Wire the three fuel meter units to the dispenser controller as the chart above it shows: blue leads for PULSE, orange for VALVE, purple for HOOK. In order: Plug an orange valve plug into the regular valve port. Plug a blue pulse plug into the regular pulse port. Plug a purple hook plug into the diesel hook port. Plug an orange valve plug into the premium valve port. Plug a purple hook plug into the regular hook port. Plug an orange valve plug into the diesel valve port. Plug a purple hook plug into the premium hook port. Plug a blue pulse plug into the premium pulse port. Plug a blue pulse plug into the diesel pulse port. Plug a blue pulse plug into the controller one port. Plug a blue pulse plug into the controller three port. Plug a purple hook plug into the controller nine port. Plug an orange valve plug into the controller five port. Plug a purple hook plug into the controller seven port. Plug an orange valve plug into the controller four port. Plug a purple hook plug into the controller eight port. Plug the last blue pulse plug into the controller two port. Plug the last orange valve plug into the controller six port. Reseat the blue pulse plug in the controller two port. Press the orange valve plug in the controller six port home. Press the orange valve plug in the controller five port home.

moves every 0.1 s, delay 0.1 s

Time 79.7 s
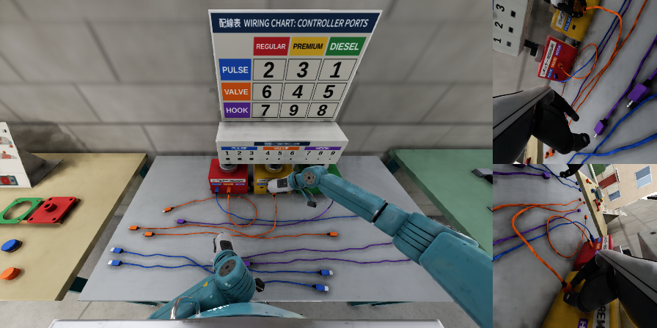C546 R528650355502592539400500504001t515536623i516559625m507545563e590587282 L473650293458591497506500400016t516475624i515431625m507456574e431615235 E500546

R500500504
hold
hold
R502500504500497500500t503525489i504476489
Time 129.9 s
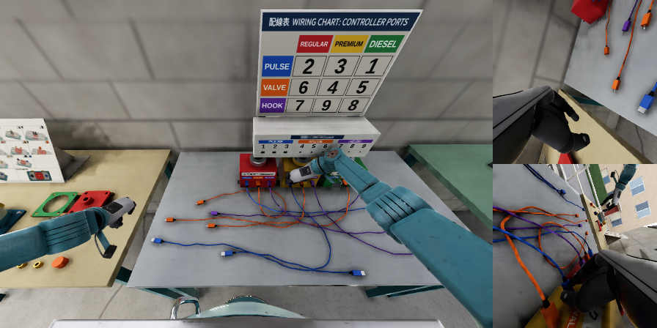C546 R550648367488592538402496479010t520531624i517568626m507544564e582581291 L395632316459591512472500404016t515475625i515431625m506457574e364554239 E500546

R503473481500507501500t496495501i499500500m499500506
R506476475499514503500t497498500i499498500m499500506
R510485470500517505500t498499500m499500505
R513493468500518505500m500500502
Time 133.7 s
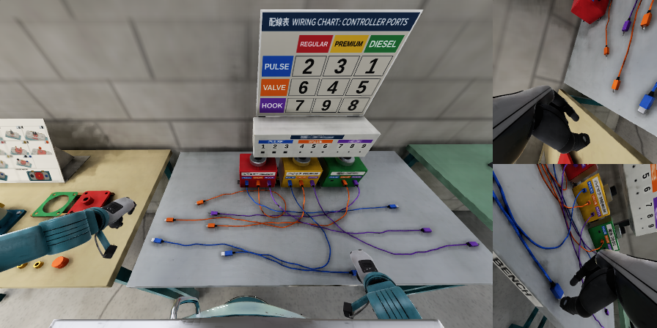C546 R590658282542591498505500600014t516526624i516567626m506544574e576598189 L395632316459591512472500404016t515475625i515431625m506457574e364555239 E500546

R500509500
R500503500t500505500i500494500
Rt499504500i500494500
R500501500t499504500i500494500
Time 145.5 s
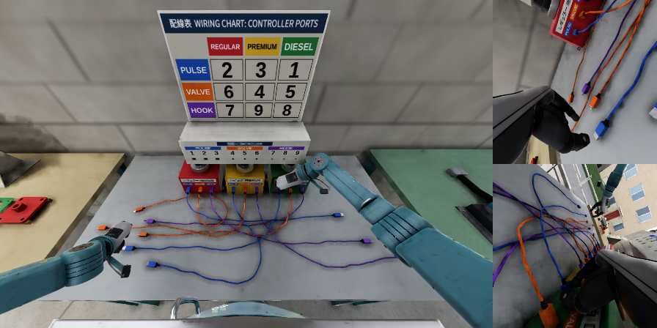C546 R534647357487593535403496475010t520530624i515566626m506545564e586589283 L390650303458591501497500400016t515475625i515431625m506457574e367565234 E500546

R500474486i500501500m500500505
R500483492t497499500i500498500m500500504
R500494497m500500502
Rm500500502
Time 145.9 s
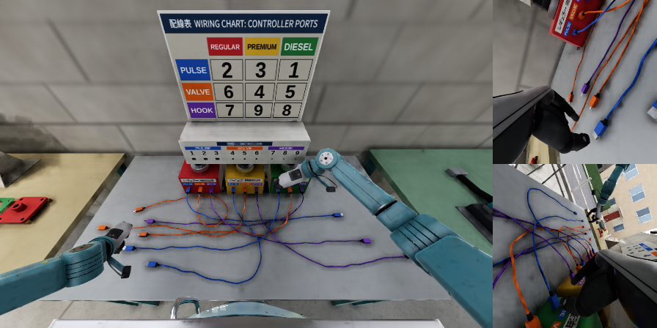C546 R534638352487593535403496474016t516526625i515569625m506544570e591588281 L390650303458591501497500400016t515475625i515431625m506457574e367565235 E500546

Rm500500502
Rm500500502
Rm500500502 L500507500500499500500t500497500i500502500
Rm500500502 L500518499500497500500t500493499i500506499m500500499
L501526498500497500500t500498500i500502500m500500501
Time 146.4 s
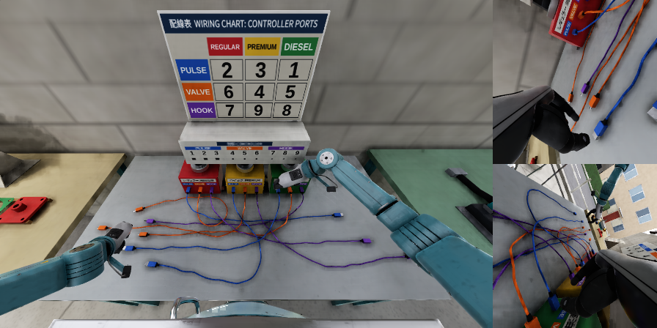C546 R534638352486593535403495474015t515526624i515569625m507544573e591588280 L390652303458591500498500400014t515473625i515432625m506457574e368569234 E500546

L501526498500498500500t500501500
L500519499t500497500i500503500m500500501
L500509500
L500503500t500495500i500505500
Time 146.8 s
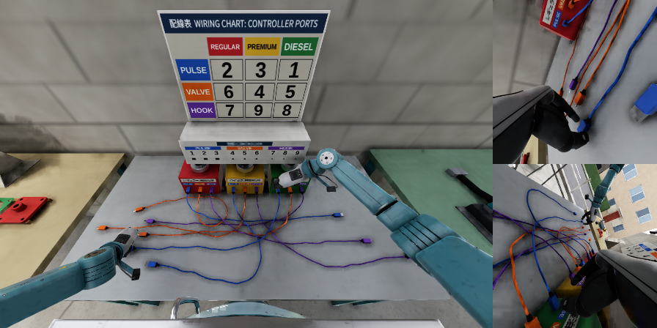C546 R534638352486593535403495474015t515526624i515569625m507543574e591588281 L391662302458591499501500400010t515470624i515435625m506457574e371575233 E500546

L500501500t500495500i500504500
Lt500496500i500504500
Lt500495500i500505500
Lt501495498i501505498
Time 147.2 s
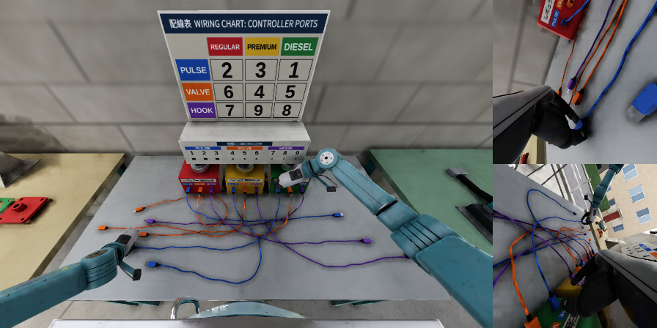C546 R534638352486593535403495474015t515526624i515569625m507543574e591588281 L391662302458591499501500400004t515466625i515439626m506457574e371576233 E500546

Lt502486495i503514495m500500497
Lt503477490i504522490
Lt502482493i503517493m500500497
Lt501485495i502515495m500500497
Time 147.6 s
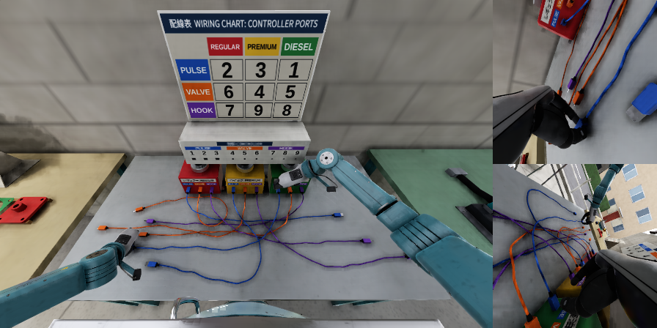C546 R534638352486593535403495474015t515526624i515569625m507543574e591588281 L391662302458591499501500400001t515464624i516440625m506457572e371576233 E500546

L500501500t501491497i502510497m500500497
R504500498500502500500 L500494500500501501500t501490497m500500497
R511500494501507502500 L500481499499504502500t502488496i502511496m500500497
R521500489502512504500 L504467501498509503500t501490497i501510497m500500497
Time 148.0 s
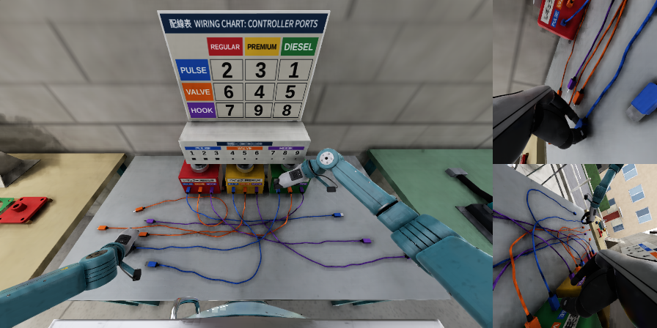C546 R535638352487593535403495477015t515526624i515569625m507543574e593589278 L391660302457590500500500400002t515465624i516440625m506456569e370573233 E500546

R528499485503515506500 L510458504496514504500m500500497
R532499482503517506500 L516455509496517506500t501488496i501511496m500500497
R533500482504518506500 L521455514496518506500t502486495i503514495m500500497
R534500482504519505500 L523457521497518505500t502483494i503517494
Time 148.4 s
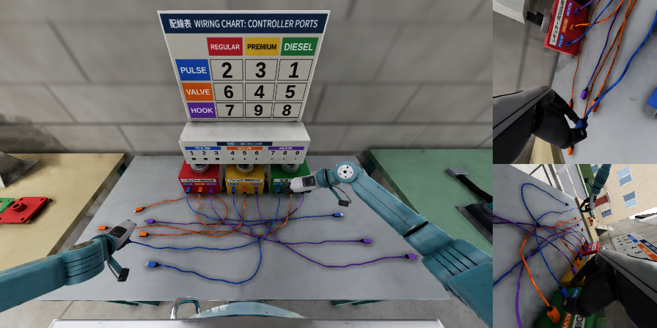C546 R547638345489590542401488499015t515526624i515569625m507543574e606590261 L395643305451587505479494402002t515465624i516440625m506456565e365562237 E500546

R534499481505519505500e529490458 L522458527498518505500t502485495i503514495m500499498
R534499481505518504500e527486459 L522459529499518504500t501489496i501511496
R535500480505518503500e523485460 L523458527499518504500
R536500480505519502500 L524458522499519503500t502486495i502514495
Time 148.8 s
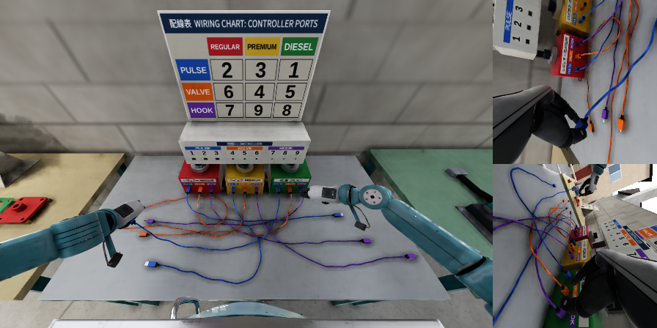C546 R562637338496586550405481525015t515526624i515569625m507543574e617585244 L405624316448584516455489412002t515465624i516440625m507455563e365560242 E500546

R536499480504519502500 L525459518500520502500t502483494i502516494
R537499480504519502500 L525462516500520500500t502481493i503519493
R537499480504519501500 L526466515500519499500t503479492i504521491
R539500479503519500500e488510453 L528471514500519499500t503476491i504523490
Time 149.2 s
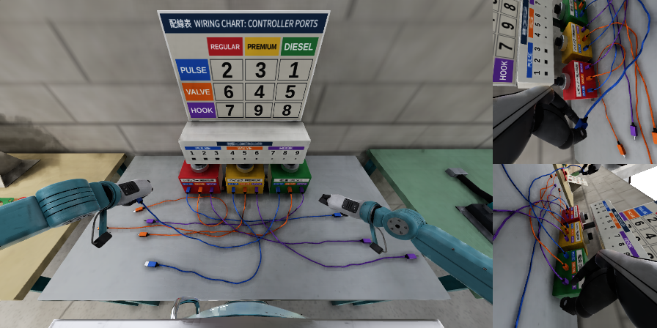C546 R578637329508583555416476549015t515526624i515569625m507543574e622580227 L416608324453583530432488428002t515465624i516441625m507455563e366560248 E500546

R541500478501520499500e480516452 L530476512500520498500
R544502477500520498500e476516456 L530481510499520497500t505477491i497524489
R545503477498520498500e474515461 L530487510499519496500t508478491
R545505477497520498500e474514468 L530493515498519496500
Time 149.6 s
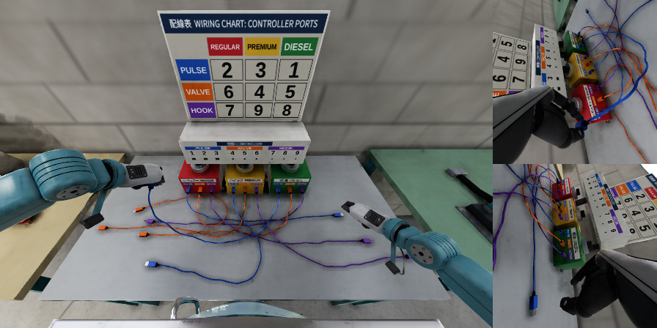C546 R596637320524582552433475570015t515526624i515569625m507543574e613585209 L429598330466585541414490451000t511462623i520441625m507455563e369563256 E500546

R545508477496520498500 L529497522498519496500t509485494i500518492
R546511478494520499500 L528498526497519495500t508487496i500515494
R546513478492520500500 L528498529497518495500t506484494i501517493
R545514478492519500500 L524504530497518495500t504480493i503519493
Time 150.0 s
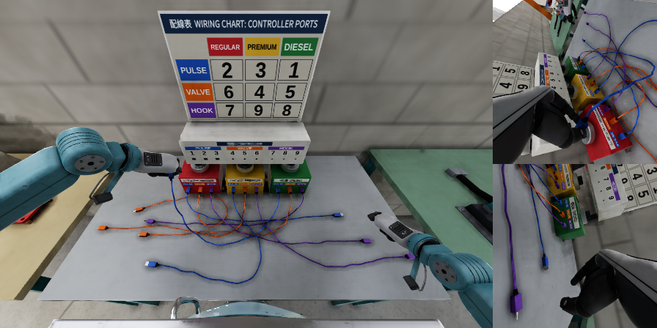C546 R616640310538585537455482588015t515526624i515569625m507543574e605589201 L442597339484588545403494477002t518465624i516441625m507455563e378569268 E500546

R544515479491518501500 L518512529497518495500t502478491i504520492
R543515480491517502500 L510518525497514497500t501475490i504523490
R542514481491517502500 L504520520499508499500t501476490i502524489
R538513482492514502500 L501516513
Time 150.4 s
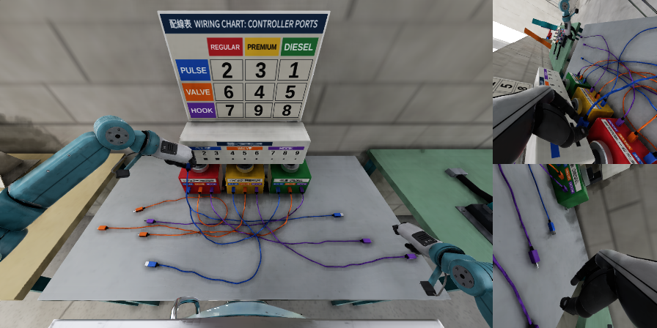C546 R637647299543589513483495598015t515526624i515569625m507543574e604591202 L449603351500591542400500500001t518464624i516440625m507455563e386573277 E500546

R529510486494510502500 L500509505500500500500
R518506491496506501500 Lt501483494i503517493
L499500500t500490497i501510496
hold
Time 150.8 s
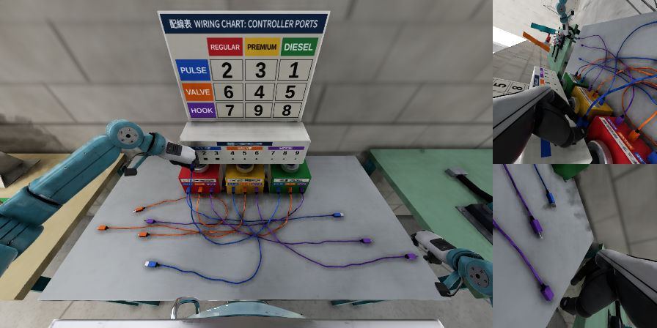C546 R646650294542591503493500600015t515526624i515569625m507543574e605591203 L449605353500591542400500500001t518464624i517440625m507455563e387574278 E500546

R500500500
Lt500490497
hold
hold
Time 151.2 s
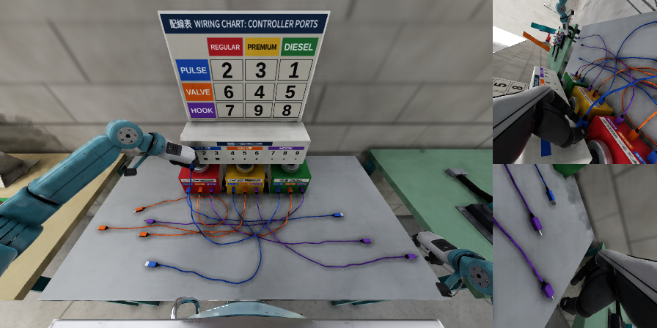C546 R646650294542591503493500600015t515526624i515569625m507543574e605591203 L449605353500591542400500500002t518465624i516440625m507455563e387574278 E500546

hold
hold
Lt499489496
L500500501500501501500
L500499503500506504500
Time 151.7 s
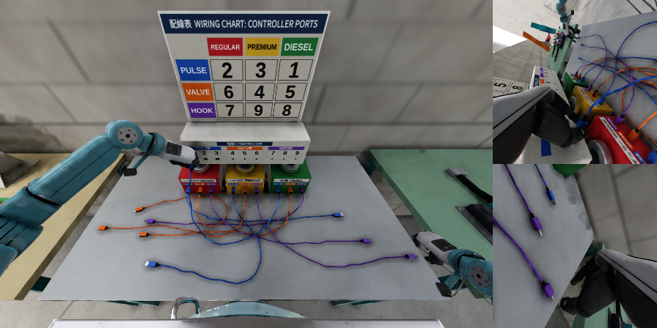C546 R646650294542591503493500600015t515526624i515569625m507543574e605591203 L449605353499591542400499501002t517465624i516440625m507455563e387574278 E500546

L500498505499510506500
L500498506499507505500
L500499506
L500500506
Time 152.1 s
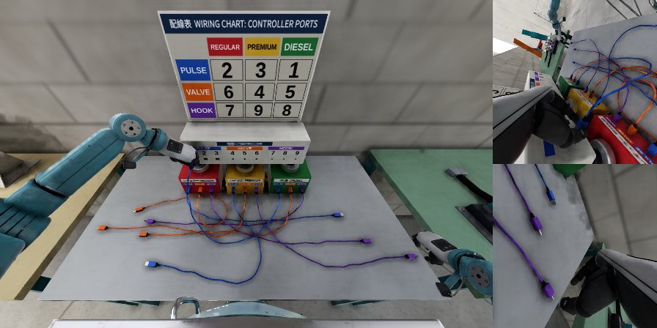C546 R646650294542591503493501600015t515526624i515569625m507543574e605591203 L449605355498591542401493510002t516465624i516440625m507455563e390572282 E500546

L500500506
hold
Lt500488496i502512496
Lt499486495i502515495
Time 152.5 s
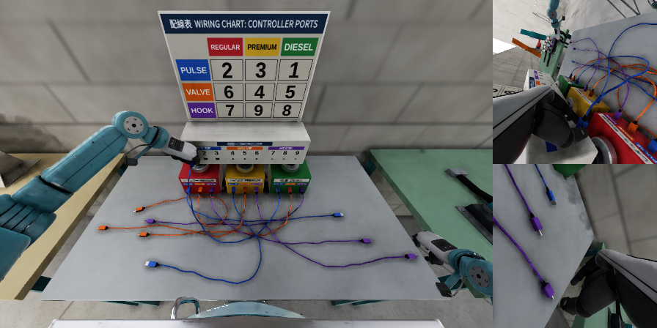C546 R646650294542591503493500600015t515526624i515569625m507543574e605591203 L449605356497591542401493510002t517465624i516440625m507455563e391572283 E500546

R500500501 Lt500483494i503517494
Lt500480492i503520492
L500500503500502500500t501474489i505525489
R500500500 L499500505500505500500t501473488i505527488
L499500506501507500500
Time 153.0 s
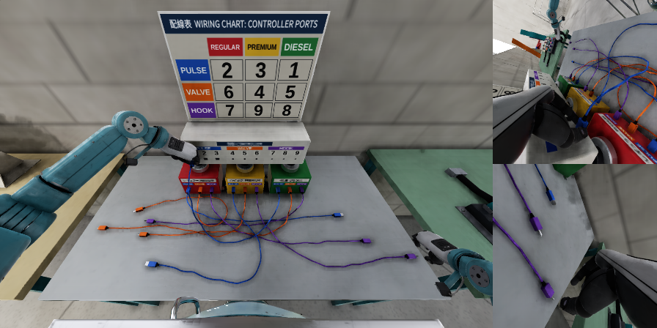C546 R646650294542591503493500600015t515526624i515569625m507543574e605591204 L449605357498591541401493512001t517464624i516441625m507455563e392572284 E500546

L499500506501508500500i505527487
L499500507501507500500t500473488
L499501507500506500500
L499501507500505500500
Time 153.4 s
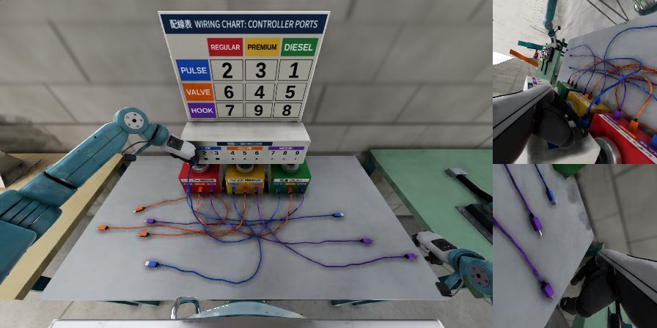C546 R646650294542591503493500600015t515526624i515569625m507543574e605591204 L449605358503591542403493522001t519464624i517441625m507455563e394571286 E500546

L498501508501505500500
L498501508501505500500t497474489
L498500509501505500500
L498501510501504500500
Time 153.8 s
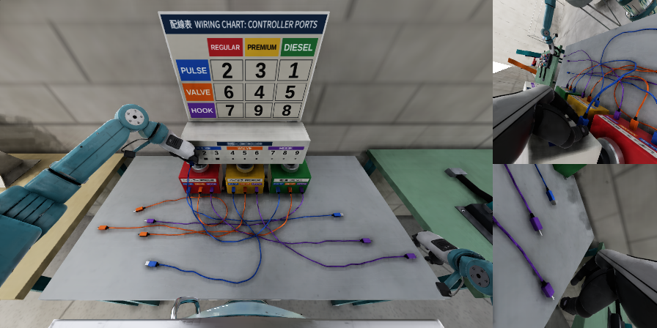C546 R646650295542591503493500600015t515526624i515569625m507543574e605591204 L448605359507591541405493531000t521463624i517440625m507455563e395571288 E500546

L499501510501503500500t495475489
L500501510501502500500t497475488
hold
hold
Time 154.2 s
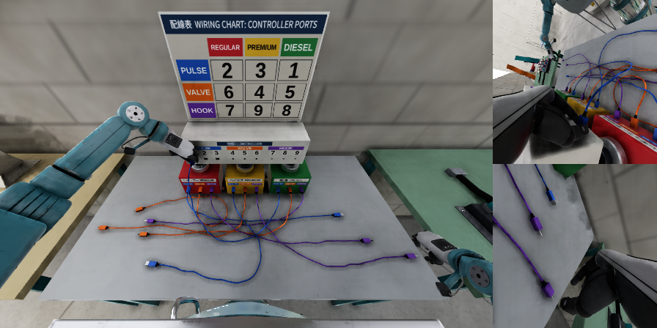C546 R646650294542591503493500600015t515526624i515569625m507543574e605591204 L449605360508591541406493535000t523461623i517439625m507455563e397570289 E500546

hold
hold
L499501502t497483494i503521492
L499501498t499495498i501506498
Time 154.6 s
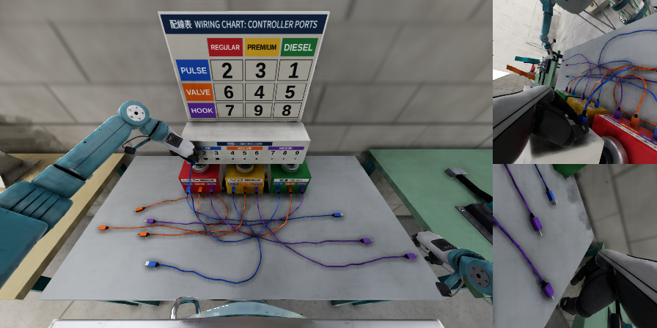C546 R646650294542591503493500600015t515526624i515569625m507543574e605591204 L449605360508591541406493535000t523461623i517439625m507455563e396570289 E500546

L499501498t500501500i500499500
L499502498t500501500
L500501497t500502500i500499500
L500499496t500502500i500499500
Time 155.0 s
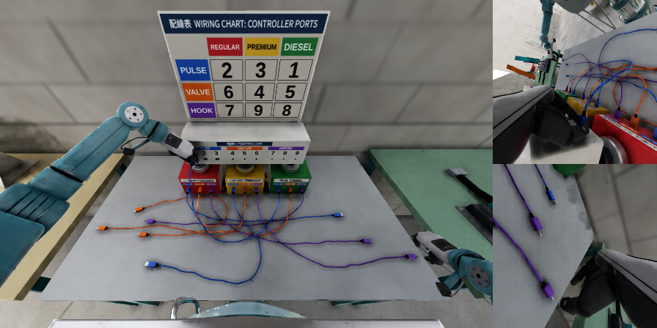C546 R646650294542591503493500600015t515526624i515569625m507543574e605591203 L448605359508591541406493534002t523463623i516436626m507455563e395571287 E500546

L500488493t499508500i500495499m500501502
L499476487500499500500t495509501i499494500m500501506
L496472479500493498500t494509501i499496500m500501508
L492477473499486496500i499500500m500501507e470494475
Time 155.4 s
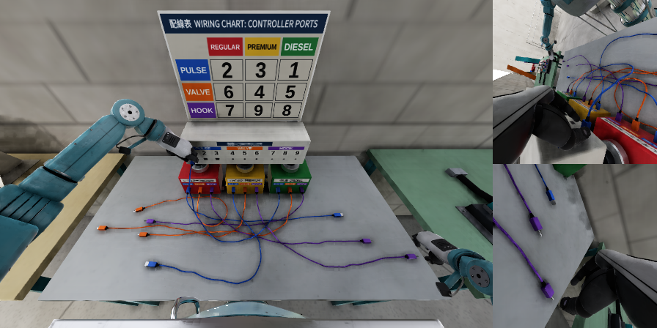C546 R646650294542591503493500600015t515526624i515569625m507543574e605591203 L448598355508591542406493532012t520470624i516431625m507456566e390569284 E500546

L487488467499482495500t497503501m500500506
L483498464499481495500t498501500m500500502
L482501464500481495500t498501500m500500502
L483502465501482495500m500500502
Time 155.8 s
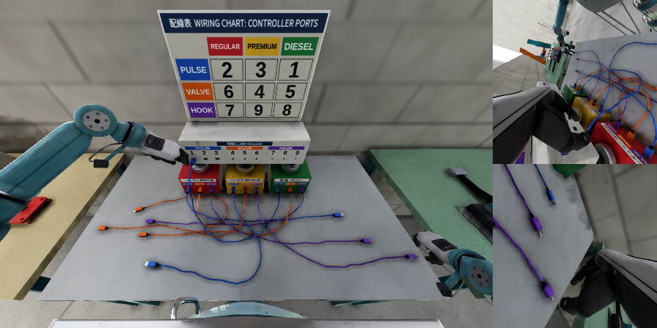C546 R646650294542591503493500600015t515526624i515569625m507543574e605591203 L442594341502591542400499506015t516474624i515432625m507457573e376566267 E500546

L483504470501482495500
L483506478500481496500
L484510488500481497500
L485514496501481497500
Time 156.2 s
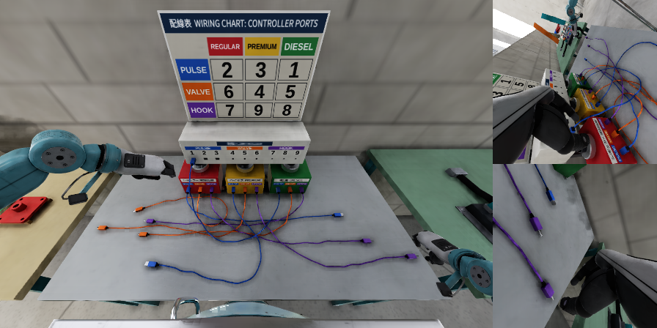C546 R646650294542591503493500600015t515526624i515569625m507543574e605591203 L434596330496590543402505479015t515475624i515432625m507457574e367558251 E500546

L486519500501481498500
L487522499501481499500
L488526496501481499500
L490528494501481499500
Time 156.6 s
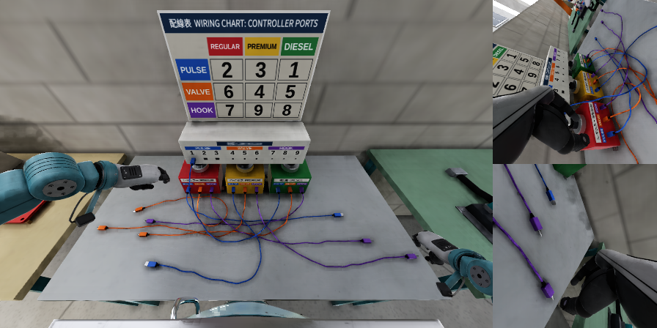C546 R646650294542591503493500600015t515526624i515569625m507543574e605591203 L428606329485590542414509450015t515475624i515432625m507457574e365556246 E500546

L492530492500481500500
L492531490500480500500
L493531489500480501500
L493531487499480501500
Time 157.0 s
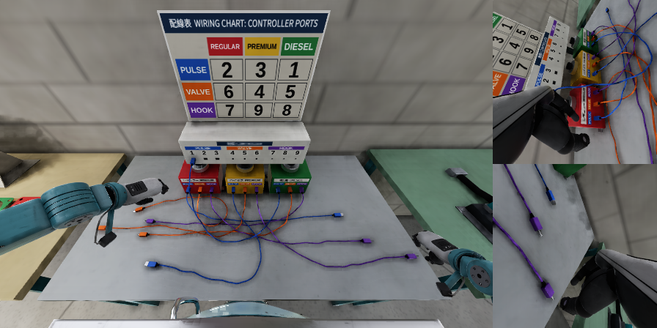C546 R646650294542591503493500600015t515526624i515569625m507543574e605591203 L424617325475590537429509430015t515475624i515432625m507457574e367565242 E500546

L494532485499480501500
L494532483498480501500
L494532480498481501500
L493531477498481501500
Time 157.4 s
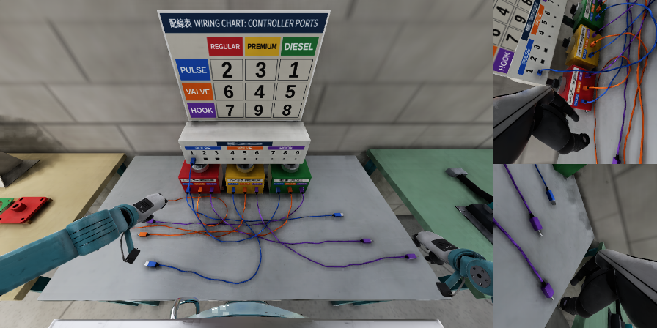C546 R646650294542591503493500600015t515526624i515569625m507543574e605591203 L421631318465590526452507412015t515475624i515432625m507457574e372577237 E500546

L494529468498482501500
L495526460497484501500
L496524456497485501500
L495523456498486501500
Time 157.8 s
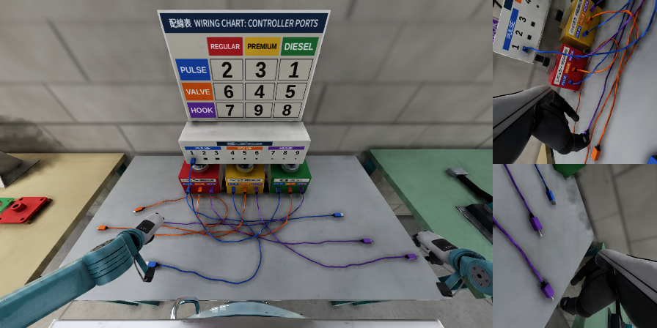C546 R646650294542591503493500600015t515526624i515569625m507543574e605591203 L418644301459590512478503402015t515475624i515432625m507457574e377584226 E500546

L496520465498489500500
L497517476498492500500
L498510488
L499504496
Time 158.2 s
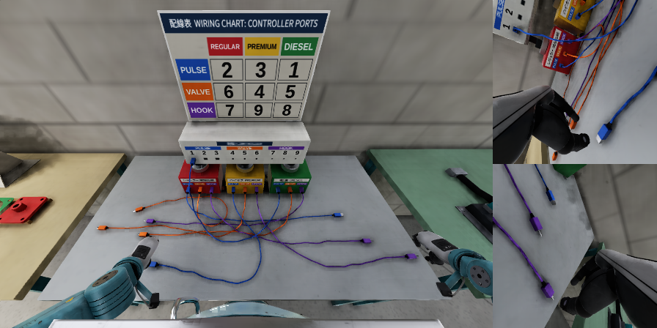C546 R646650294542591503493500600015t515526624i515569625m507543574e605591203 L417651290458591505490501400015t515475624i515432625m507457574e379586219 E500546

hold
hold
hold
L500511500500499500500t500498500i500502500
L500523500t501493499i501507499m500499498
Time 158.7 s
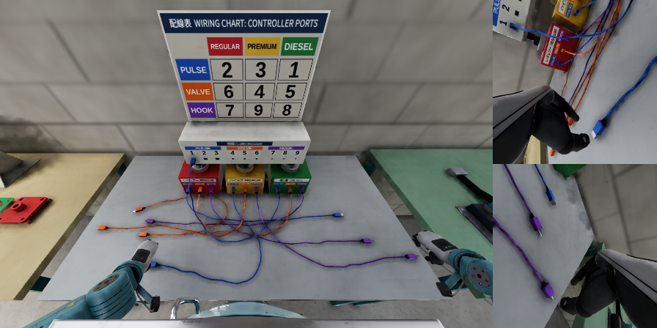C546 R646650294542591503493500600015t515526624i515569625m507543574e605591203 L417653289458591504491501400015t515475624i515432625m507457574e380586218 E500546

L501526500t500497500i500503500m500499500e509510500
L501521500t501492498i501507498m500500498
L500513500t499498501i499502501m500500501
L500506500499500500500t500498501i500503501
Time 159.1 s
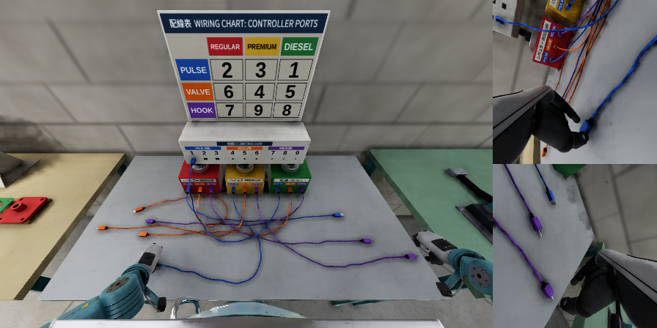C546 R646650294542591503493501600015t515526624i515569625m507543574e605591203 L417661289458591504491501400006t516469623i516438624m507456573e383590218 E500546

L500502500t499499501
L500501500t500496500i501505500
Lt500494500i501506500
Lt500499499i500504499
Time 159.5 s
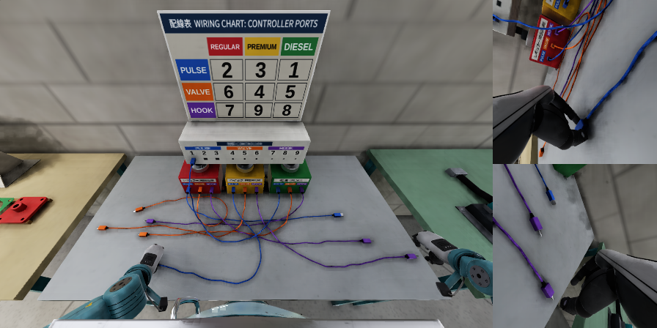C546 R646650294542591503493500600015t515526624i515569625m507543574e605591203 L417662289458590504491500400004t515467625i516439626m507456574e383590219 E500546

Lt501489497i502512496m500500499
Lt502480492i504520491m500500497
Lt503473489i505525488
L500494500500501500500m500500497
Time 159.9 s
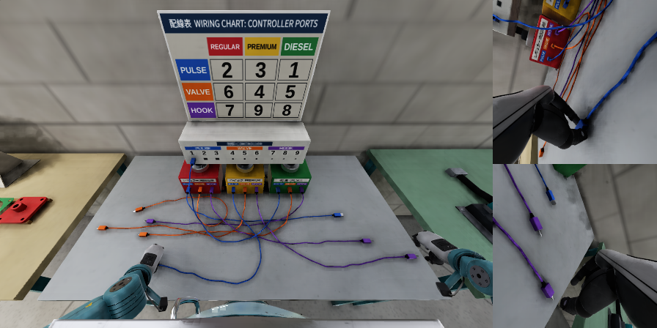C546 R646650294542591503493500600015t515526624i515569625m507543574e605591203 L417662290457590504491500400001t515465624i517442625m507456572e383590218 E500546

L500482502500504500500i504525488m500500497
L500471514500508500500t502481493i503519492m500500497
L502468529500510500500t501488496i502512496m500500497
L504467541500511500500m500500497
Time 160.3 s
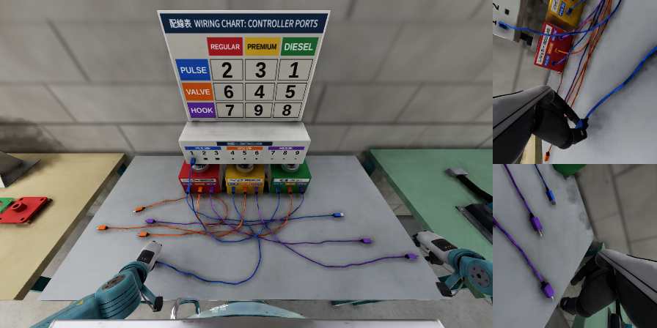C546 R646650294542591503493500600015t515526624i515569625m507543574e605591204 L417653293458590507483500401002t515466624i516442625m507456569e379586223 E500546

L506466544500513500500m500500497
L507464542500514500500m500500497
L508462539500515499500
L509459536500516499500m500500497
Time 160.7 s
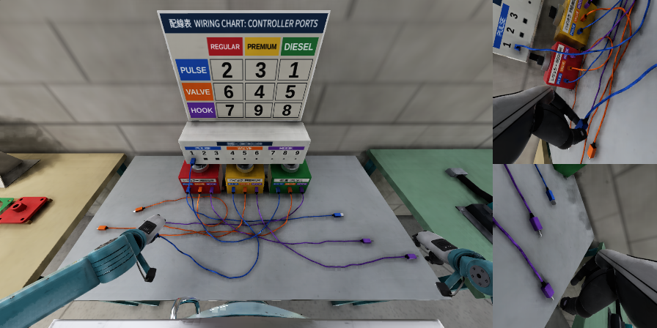C546 R646650294542591503493501600015t515526624i515569625m507543574e605591203 L420639311460590515465500406002t515466624i516441626m507456565e375582236 E500546

L509456532500518500500
L511454528500519500500t502485496i503515495m500499498
L512453524500519500500t502483494i503518493
L515455521500519499500t503480493i504520492
